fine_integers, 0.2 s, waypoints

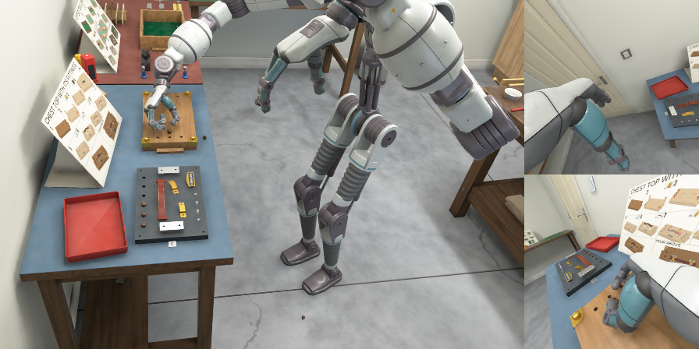R 640 -293 866, -20 70 -68, 96 27 -1, 13, tips 24 35 134, 26 82 136, 9 54 93. L 646 427 1415, 0 0 -100, -100 0 0, 119, tips 21 14 152, 30 -130 154, 6 -130 154. Base. Camera 1181 1108 1906, -45 -63 -64, -86 51 10
63993,-29258,86635,-14611,-19162,-6274,1274,2382,3487,13366,2603,8158,13565,868,5443,9275,64583,42738,141507,22179,-22204,-16,11900,2141,1353,15193,2992,-12962,15359,581,-13013,15448,0,0,0

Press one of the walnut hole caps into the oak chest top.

63993,-29258,90635,-14622,-19199,-6272,1355,2395,3561,13375,2600,8178,13561,871,5422,9218,64600,42771,141544,22180,-22207,-17,11900,2138,1352,15194,2993,-12959,15360,581,-13010,15449,-34,19,0
